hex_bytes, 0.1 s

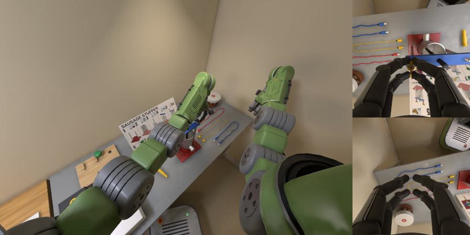R 505 541 530, -1 100 0, -87 0 -49, 6, tips 18 -11 146, 18 11 147, -18 11 146, -18 -11 146. L 129 543 467, 2 100 0, -83 1 -55, 0, tips 19 7 146, 18 -8 146, -18 -8 146, -18 6 147. Base. Camera 821, 0 75 66, 100 0 0

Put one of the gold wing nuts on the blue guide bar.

800800800800800800F318008008008008008008008008008008008008058127F3800800800FFF800800800800800800800800800800800800800800800
